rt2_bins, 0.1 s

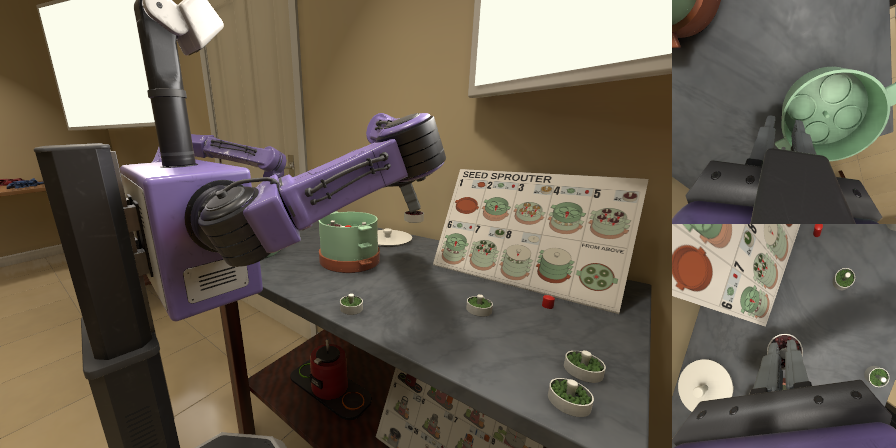R 573 -167 193, 23 -30 -93, -78 -62 0, 11. L 386 263 97, 0 0 -100, -90 43 0, 26. Base. Camera -106 -715 396, 58 76 -28, 79 -61 -4

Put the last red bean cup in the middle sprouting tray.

0 125 146 131 128 128 128 254 128 128 128 128 128 128 183 128 128 128
